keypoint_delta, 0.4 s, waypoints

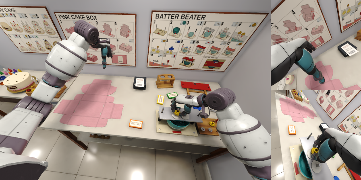R 267 572 353, -2 100 -1, -63 0 78, 24, tips 22 34 153, 33 79 155, 9 79 154. L -199 400 665, 0 100 0, -12 0 -99, 119, tips 21 13 152, 30 -130 154, 6 -130 154. Base. Camera 748, 0 73 68, 100 0 0

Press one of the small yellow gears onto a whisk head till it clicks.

R500506500491500512510500488t501515496i499491498m500495498 L500500500 B500500500
